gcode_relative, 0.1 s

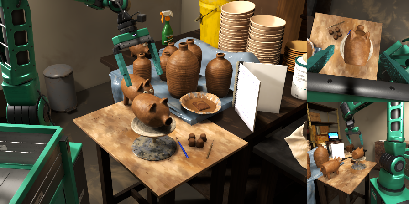R 404 -448 286, -32 -34 -88, -71 70 -1, 128. Camera -724 -623 830, 86 11 -49, 12 -99 -2

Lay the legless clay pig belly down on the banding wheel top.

G91 G1 X0.9 Y0.9 Z2.3
